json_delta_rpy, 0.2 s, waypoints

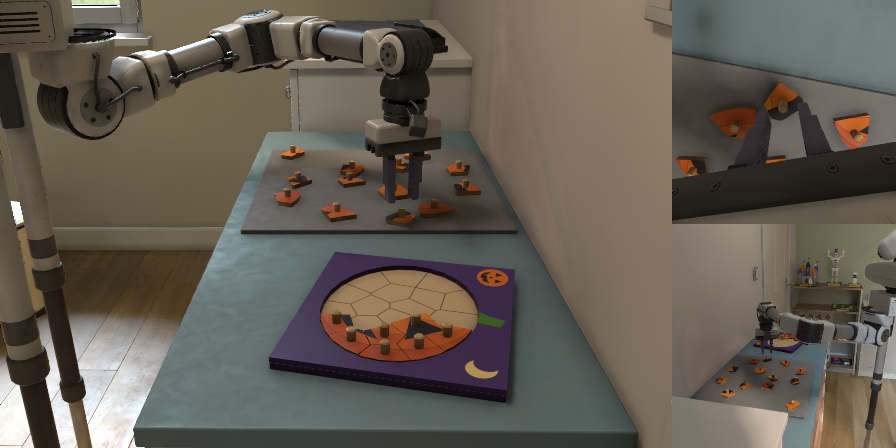R 721 -168 839, 0 0 -100, -99 -12 0, 31. Base. Camera 342 -1174 1229, 24 89 -38, 96 -26 -1

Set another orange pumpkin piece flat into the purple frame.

{"arm": {"position": {"x": 1.4, "y": 0.7, "z": -2.8}, "rotation": {"roll": 0.1, "pitch": -0.1, "yaw": -0.1}}, "base": {"forward": -0.2, "left": 0.1, "turn_left": 0.0}}
